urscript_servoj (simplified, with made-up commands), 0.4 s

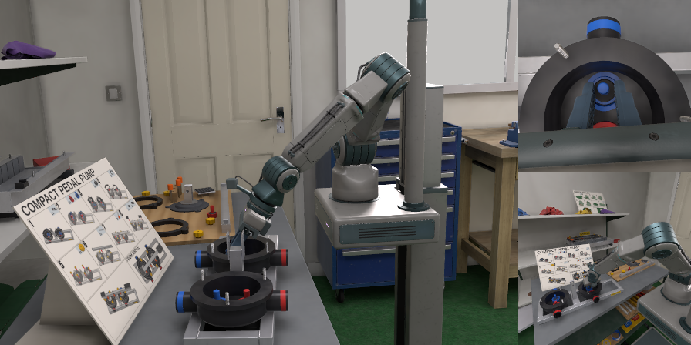R joints -96 51 -55 110 29 19 37, 452 398 929, 56 -2 -83, -5 -100 -1, 21. Torso joints 545. Base. Camera 434 1627 1399, -5 -97 -22, -100 6 -4
servoj([-1.6828, 0.8869, -0.9537, 1.9136, 0.5079, 0.3322, 0.6543])
rq_move(207)
set_torso([0.545])
set_base([0.000, 0.000, 0.0000])

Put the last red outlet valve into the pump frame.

servoj([-1.6847, 0.8784, -0.9599, 1.9108, 0.5035, 0.3438, 0.6525])
set_base([0.000, 0.000, 0.0002])
